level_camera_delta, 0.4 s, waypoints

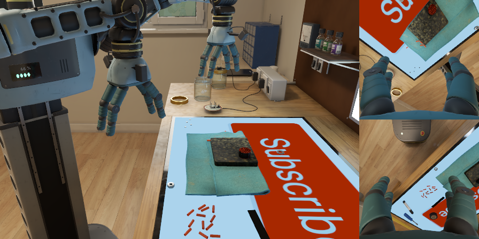R -104 230 549, 0 100 0, 73 0 68, 112, tips 19 -66 131, 19 66 131, -19 66 131, -19 -66 131. L 126 198 864, 0 100 0, -73 0 -68, 112, tips 19 66 131, 19 -66 131, -19 -66 131, -19 66 131. Camera 449, 0 39 92, 100 1 0

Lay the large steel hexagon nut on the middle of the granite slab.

R490500491 L495507491500500500482t500488500i500512500m500512500r500488500
